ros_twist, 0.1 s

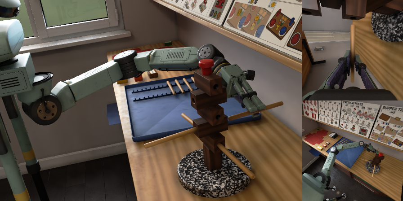R 812 -403 157, 8 -92 -38, -3 38 -92, 10. Base. Camera 384 -1121 564, 19 90 -39, 96 -26 -13

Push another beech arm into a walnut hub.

twist: {linear: {x: -0.021, y: -0.003, z: 0.010}, angular: {x: 0.00, y: 0.00, z: 0.00}}
gripper: {position: 0.000}
cmd_vel: {linear: {x: 0.000, y: 0.000}, angular: {z: 0.00}}
